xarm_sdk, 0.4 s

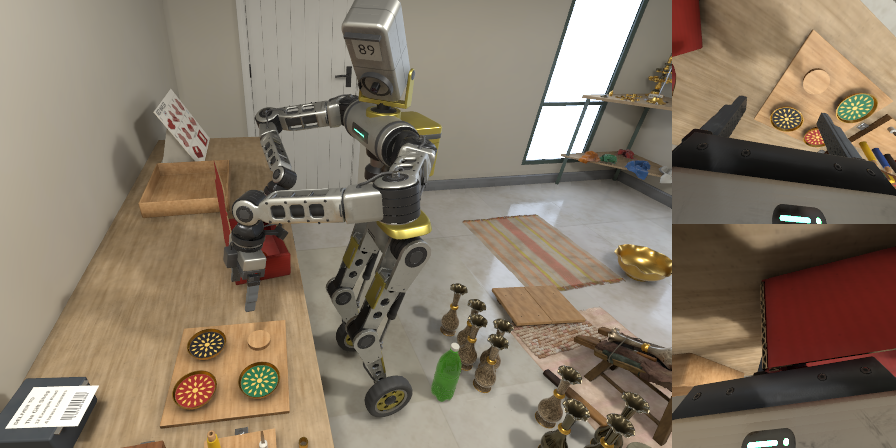R 449 -64 29, 58 1 -82, -4 100 -2, 9. L 520 337 124, 18 2 -98, -16 99 -1, 99. Base. Camera 556 1011 706, -30 -80 -53, -94 33 3
right.set_servo_cartesian([449.0, -64.2, 28.7, -178.7, 35.1, -177.1])
right.set_gripper_position(72)
left.set_servo_cartesian([520.4, 336.9, 123.8, -179.5, 10.2, -170.9])
left.set_gripper_position(764)
base.move(0.0, 0.0, 0.0)

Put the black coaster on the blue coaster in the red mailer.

right.set_servo_cartesian([448.5, -64.7, 22.2, -177.5, 36.0, -176.3])
right.set_gripper_position(56)
left.set_servo_cartesian([603.5, 372.2, 98.6, -179.9, 10.2, -165.3])
